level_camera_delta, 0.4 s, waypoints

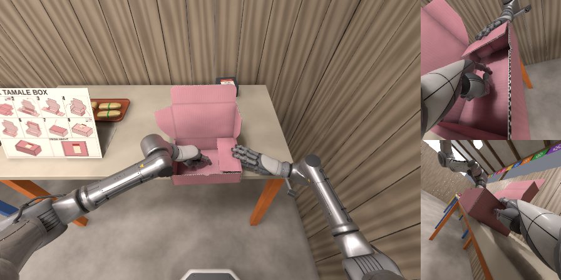R 147 683 429, -69 68 24, -64 -73 22, 42, tips 30 102 104, 30 156 103, 5 165 110, -19 157 105. L -66 672 430, 8 100 4, -86 9 -50, 0, tips 27 -85 102, 33 -116 132, 5 -44 71, -11 -41 63. Base. Head 0 49. Camera 1458, 0 75 66, 100 0 0

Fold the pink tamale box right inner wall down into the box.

R498504500499500498482t501505494i499490510m500501500r500499502 L497424495502514496500t500500500i499499500m500500499r500500500 B500500500
